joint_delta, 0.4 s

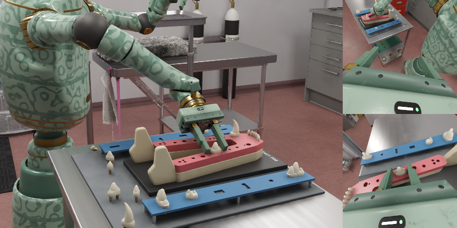R joints 116 51 -142 83 -163 81 98, 601 -576 81, 40 -78 -49, -89 -45 -1, 38. L joints 77 38 -27 102 -99 118 -77, 433 133 342, -18 -82 -54, -96 26 -8, 110. Torso joints 289. Base. Camera 549 -1647 531, -5 94 -32, 100 5 1

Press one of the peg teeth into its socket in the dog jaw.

R536517494527498512474492 L499500500501500500501500
